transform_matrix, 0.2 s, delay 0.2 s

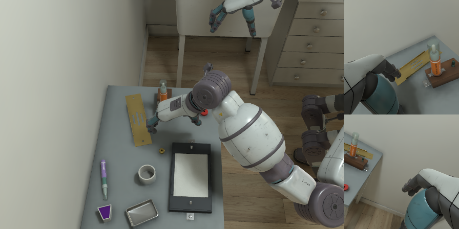R 598 65 177, 0 0 -100, 100 0 0, 119, tips 21 -14 152, 30 130 154, 6 130 155. L 731 446 86, -7 -15 -99, -97 -23 10, 119, tips 21 13 152, 30 -130 154, 6 -130 154. Base. Camera 608 1097 1054, 12 -57 -81, -98 -20 0
right matrix: 0.001 1.000 -0.001 0.598 1.000 -0.001 -0.001 0.065 -0.001 -0.001 -1.000 0.177; gripper: 0.119; thumb: 0.021 -0.014 0.152; index: 0.030 0.130 0.154; middle: 0.006 0.130 0.155
left matrix: 0.246 -0.967 -0.069 0.731 -0.961 -0.234 -0.150 0.446 0.128 0.104 -0.986 0.086; gripper: 0.119; thumb: 0.021 0.013 0.152; index: 0.030 -0.130 0.154; middle: 0.006 -0.130 0.154
base: 0.000 0.000 0.000

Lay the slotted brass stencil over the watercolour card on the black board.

right matrix: 0.000 1.000 0.000 0.598 1.000 0.000 0.000 0.065 0.000 0.000 -1.000 0.177
left matrix: 0.298 -0.953 -0.049 0.758 -0.950 -0.291 -0.116 0.425 0.096 0.081 -0.992 0.088
